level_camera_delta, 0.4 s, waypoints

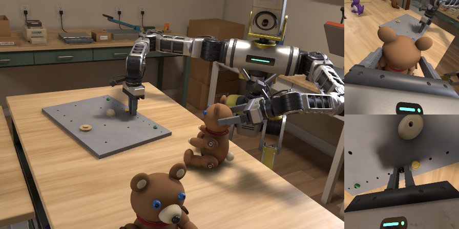R -118 596 1357, 1 100 0, -53 0 85, 15. L 214 453 1052, -84 42 33, 37 0 93, 99. Base. Camera 625, 3 40 92, 100 -8 0

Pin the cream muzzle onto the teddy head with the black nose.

R500495500500500500485 L500501500500500500490 B500500500
